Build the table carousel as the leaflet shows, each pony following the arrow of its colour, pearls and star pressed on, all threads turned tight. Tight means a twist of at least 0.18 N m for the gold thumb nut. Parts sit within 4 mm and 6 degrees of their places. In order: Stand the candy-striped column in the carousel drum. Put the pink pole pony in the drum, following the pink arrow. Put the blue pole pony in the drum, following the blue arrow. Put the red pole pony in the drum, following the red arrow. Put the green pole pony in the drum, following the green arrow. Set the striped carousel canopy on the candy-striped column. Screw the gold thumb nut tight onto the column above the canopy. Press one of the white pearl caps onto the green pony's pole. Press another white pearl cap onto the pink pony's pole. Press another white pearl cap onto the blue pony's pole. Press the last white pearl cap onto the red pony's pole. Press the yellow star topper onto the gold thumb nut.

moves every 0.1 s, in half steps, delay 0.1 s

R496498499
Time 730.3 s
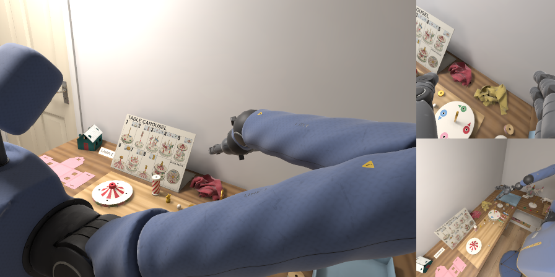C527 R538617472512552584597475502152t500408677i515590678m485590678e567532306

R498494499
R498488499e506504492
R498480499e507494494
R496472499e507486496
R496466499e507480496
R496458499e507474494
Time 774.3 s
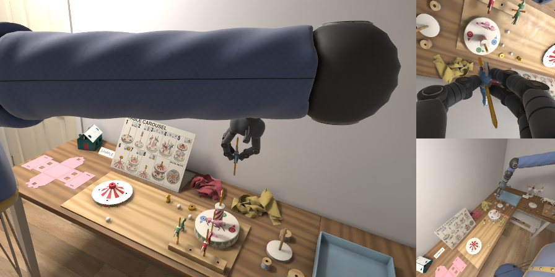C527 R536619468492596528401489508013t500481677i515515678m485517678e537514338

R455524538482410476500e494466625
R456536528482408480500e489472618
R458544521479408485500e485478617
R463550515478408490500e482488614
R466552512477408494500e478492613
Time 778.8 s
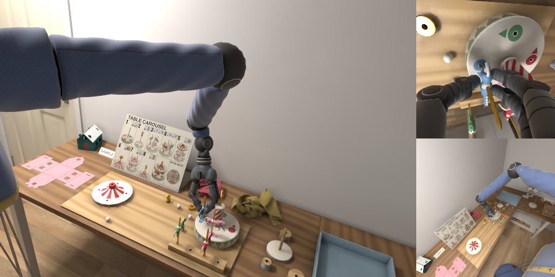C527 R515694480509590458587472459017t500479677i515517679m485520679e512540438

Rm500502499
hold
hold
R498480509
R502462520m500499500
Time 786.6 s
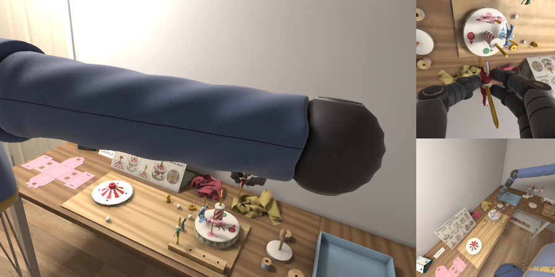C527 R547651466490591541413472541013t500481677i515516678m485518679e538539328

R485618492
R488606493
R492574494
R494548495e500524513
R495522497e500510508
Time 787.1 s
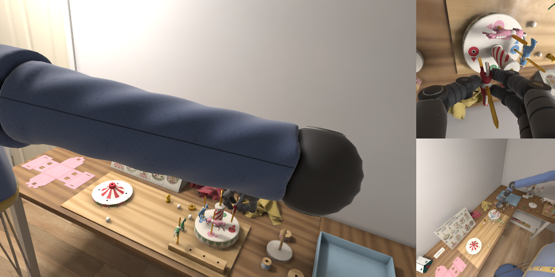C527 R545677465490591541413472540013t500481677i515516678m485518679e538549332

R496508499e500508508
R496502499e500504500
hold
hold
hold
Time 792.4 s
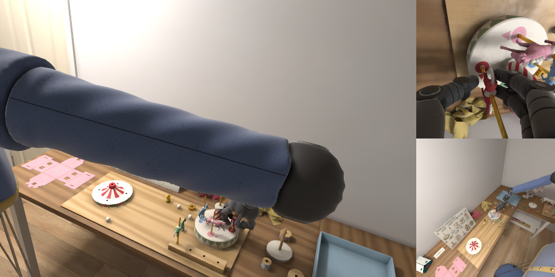C527 R546695465490590542412472540021t500477677i515521678m485521678e537557338

hold
hold
hold
hold
hold
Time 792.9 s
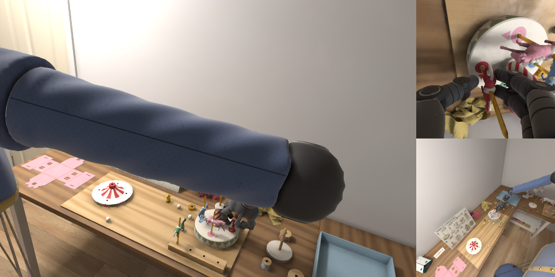C527 R546695465490590542412472540022t500477677i515522678m485522678e537557338

hold
R497480490
R494460481m500499500
R494446473
R492438473e498472467
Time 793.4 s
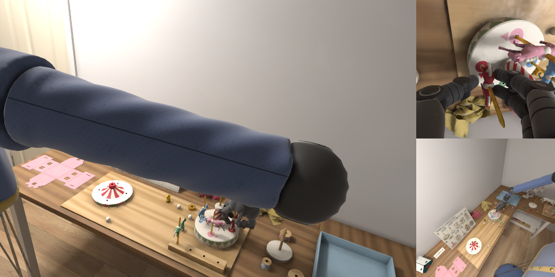C527 R546692463490590542412472540022t500477677i515522678m485522678e537555334

R491424476e497466463
R480416477t500498500i500501500m500501500e496464457
R451422475498500499500m500502500e494470458
R415434473495500497500e493478462
R388452475494500495500m500501500e494486475
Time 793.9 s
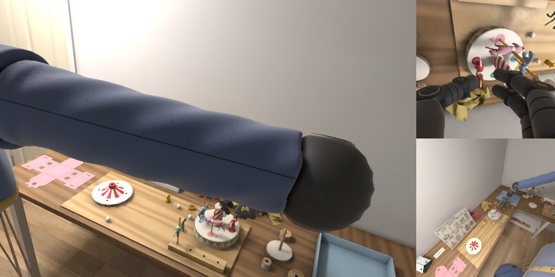C527 R541673456491591541412473540024t500476677i515522678m485522678e536546322

R378470476494502495500e497494482
R371480480494502495500e499500498
R371492480493502496500e504502513
R378502482493500498500
R391512485495500497500
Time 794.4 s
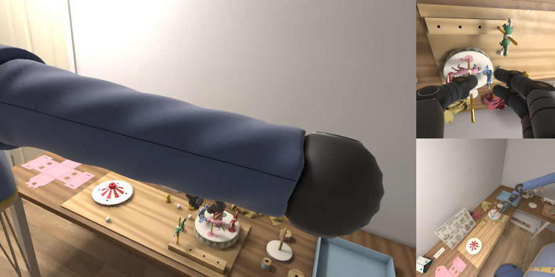C527 R507666449497593536412480543025t500475677i515522678m485523678e536545321

R425528487
R458544492
R484548494
R494544495e499518502
R497526497
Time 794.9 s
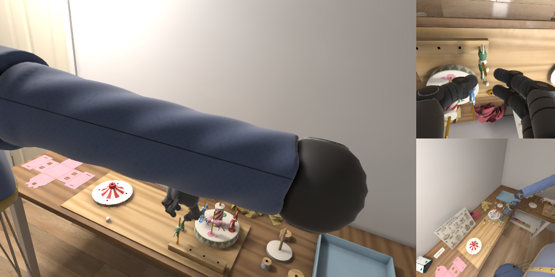C527 R494675446498594535412482544025t500475677i515523678m485523678e536550325

hold
hold
R498496501
R498500501
R496516501498500501500
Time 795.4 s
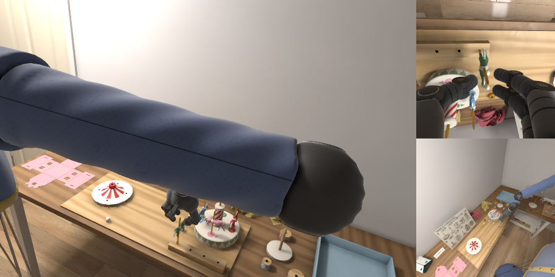C527 R494678446498594535412482543025t500475677i515523678m485523678e536551326

R494532502
R494538502498500499500
R496538499
R496532499
R497524497
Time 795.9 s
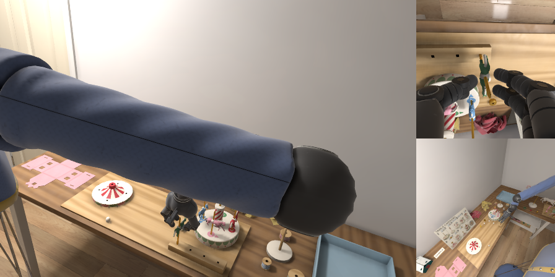C527 R493686447498594533412482544025t500475677i515523678m485523678e537555329

R497512497
hold
hold
R496498501t500505500i500495500m500496500
Rt500506500i500494500m500495500
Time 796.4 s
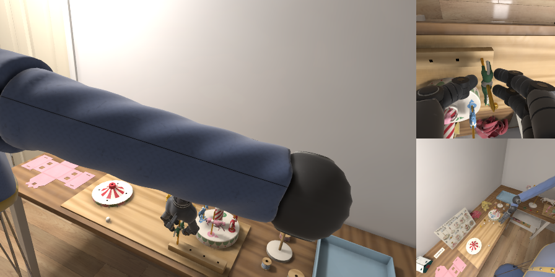C527 R493690446498594534412482544023t500476677i515522678m485522678e536557330

Rt500506500i500494500m500495500
Rt500506500i500494500m500495500
Rt500501500i500494500m500495500
Rt500503499i500497499m500498499
Rt500506497i500496497m500497498
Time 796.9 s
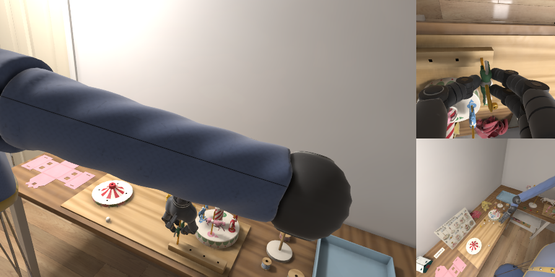C527 R493690446498594534412482544013t500480678i515516679m485517679e536557330

Rt500508497m500497498
Rt500508497i500495498m500495498
hold
hold
R496478501e503484495
R496460501
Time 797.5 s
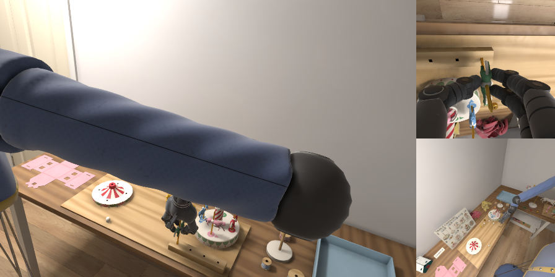C527 R493689446498594534412482544012t500482677i515516678m485518678e536556330

R499446502
R499442504500498500500
R505424509498492501500
R508410514496482499500e504452501
R520394523493462498500e506440513
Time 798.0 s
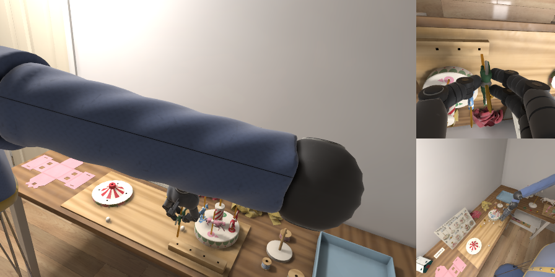C527 R494674447497594533410483540012t500482677i515516678m485518678e537551328

R528388531491442497500e508432527
R537388541489428497500e507432546
R545392545491420498500e508434554
R550400550494418502500e505440565
R555412552495418506500e506444575
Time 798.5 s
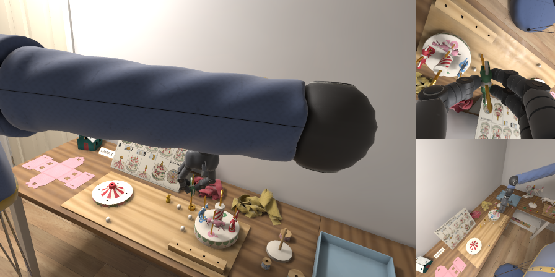C527 R503647456483596521402486485012t500482677i515516678m485518678e539533336

R561420559498418507500e503448593
R567428563503422510500e497446603
R572450566505428511500
R579468570507434510500
R579504568505446509500
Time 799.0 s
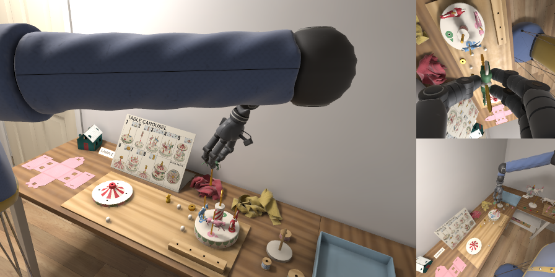C527 R521630471466594504437481425012t500482677i515516678m485518678e539519359

R574540566504462507500
R560578553503478503500
R545600539e488554585
R529614521e488564564
R519618513e490574551
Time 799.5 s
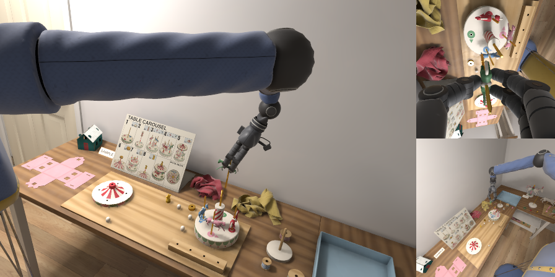C527 R537646486460592498459480411012t500482677i515516678m485517678e535524388

R508616506e489576541
R501604504
R498580501
R498552499
R498528499
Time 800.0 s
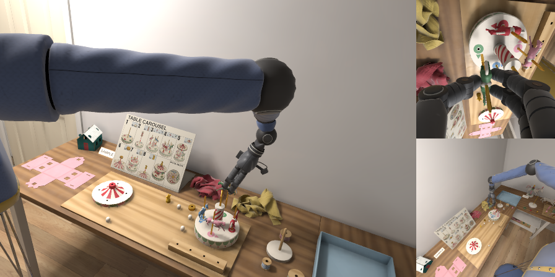C527 R540672488460592498459480411012t500482677i515516678m485517678e533539398

R495514497
R496504499
hold
hold
R493510504501502498500
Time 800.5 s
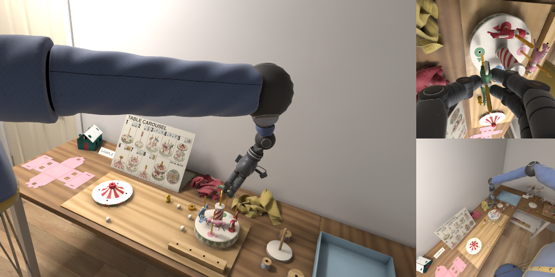C527 R540676488461592498458481411012t500482677i515516678m485517678e533542399

R488524508501504498500
R489526505500504500500
R493520504
R496514501
R498508499
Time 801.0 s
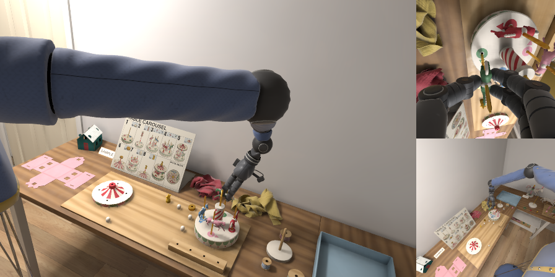C527 R538682489461592499456481412012t500482677i515516678m485517678e532546400

R497508497
R497512497
hold
hold
hold
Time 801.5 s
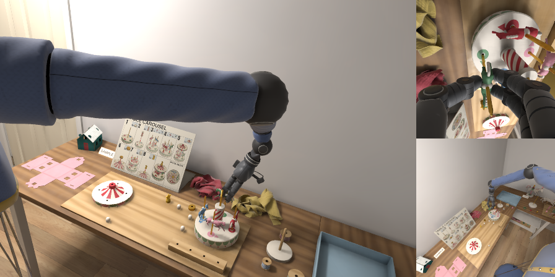C527 R539683489461592500456481412011t500483676i515516678m485518678e532548400

hold
R496490499
R496480499
R496476499
R498480499
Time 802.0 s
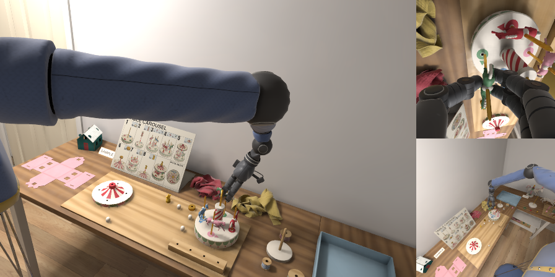C527 R538682489461592499456481412009t500484676i515514678m485518678e532547399

R498486501
hold
hold
hold
hold
R493502504500486500500
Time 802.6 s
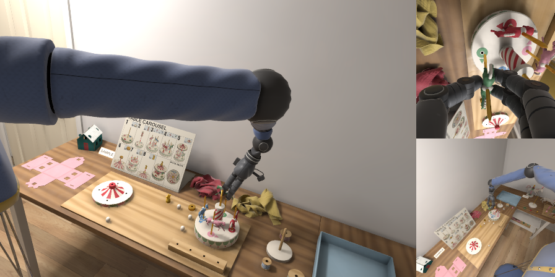C527 R539680489461592499456481412009t500484676i515514678m485518678e532546399

R493510511500474500500
R493514511500478500500
R495514504
R496510499
R497508497
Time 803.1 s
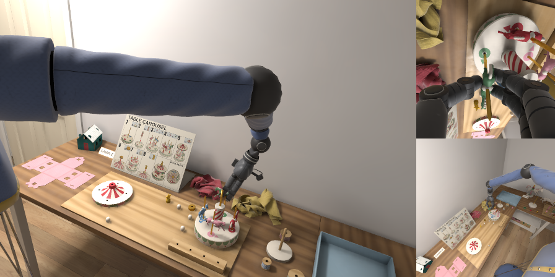C527 R538683491461592494468481407009t500484676i515514678m485518678e529547407

R498506499t500504499m500493498
R498508499
hold
Rt500504499m500496499
Rt500502499i500499500m500498500
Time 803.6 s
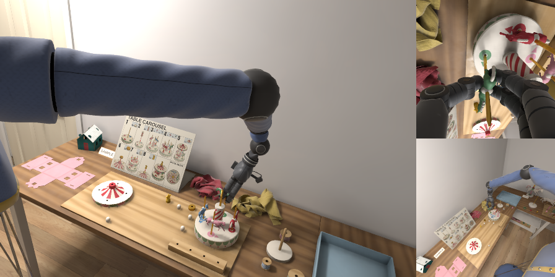C527 R538686491461592494468481407005t500485676i515512677m485514677e529548408

hold
hold
Rt500501500
R496492499t500500501m500499500
R496484499
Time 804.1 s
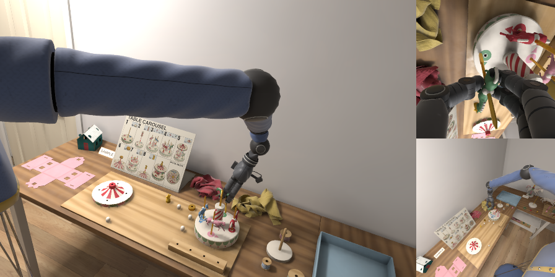C527 R538685491461592495468481407004t500486675i515512677m485514677e529548408

R498480499
R498480499t500501500i500499500
R496484499
R496488501t500502499
Rm500498499
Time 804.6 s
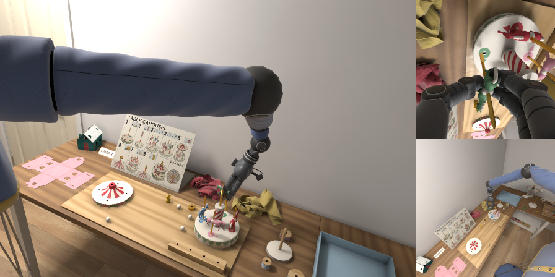C527 R538682491462592495468481407004t500486676i515511677m485514678e529546406

hold
Rt500501500
hold
hold
R498500494501492504500
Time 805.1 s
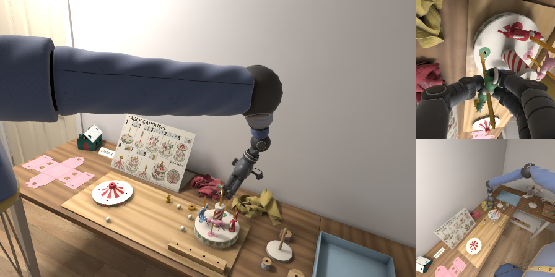C527 R538682491462592495468481407003t500486676i515511677m485514677e529546407

R500502492502486508500
R500504492502482508500
R502504491502482508500
R500504492502484508500
R500502492504486507500
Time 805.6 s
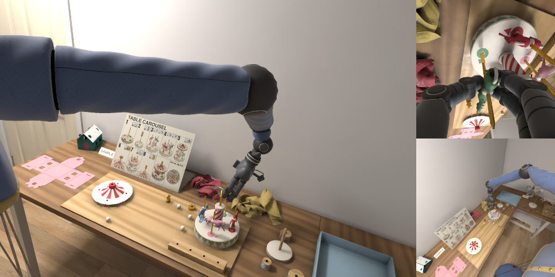C527 R538683489457590491482481403003t500486676i515511677m485514677e527547412

R498500494504490505500
R496498495
hold
hold
Rm500499500
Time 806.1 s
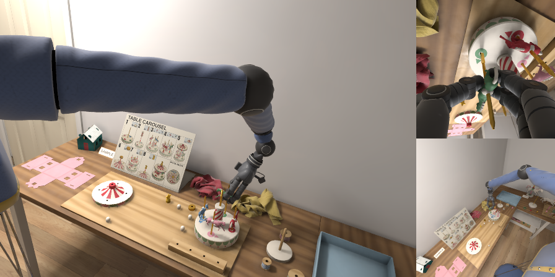C527 R539684488454588490488483402003t500486676i515511677m485514677e526547413

hold
hold
R494500500i500499500m500498500
R492502500
R492504500
